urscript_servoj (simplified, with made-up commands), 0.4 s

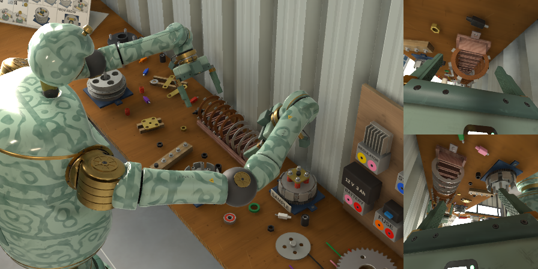R joints 83 31 -60 62 -113 118 43, 578 -166 163, -22 59 -78, -81 -55 -20, 110. L joints 71 27 -47 57 122 -102 -40, 624 161 86, 0 -64 -77, 100 0 1, 110. Torso joints 286. Base. Camera -287 -1234 1363, 41 64 -65, 82 -57 -4
right: servoj([1.4523, 0.5453, -1.0506, 1.0740, -1.9768, 2.0609, 0.7438])
right: rq_move(0)
left: servoj([1.2355, 0.4625, -0.8175, 0.9961, 2.1307, -1.7792, -0.6969])
left: rq_move(0)
set_torso([0.286])
set_base([0.000, 0.000, 0.0000])

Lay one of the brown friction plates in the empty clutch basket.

right: servoj([1.3384, 0.4516, -0.9689, 1.0655, -2.1534, 1.8036, 1.4407])
set_base([0.000, 0.000, 0.0001])
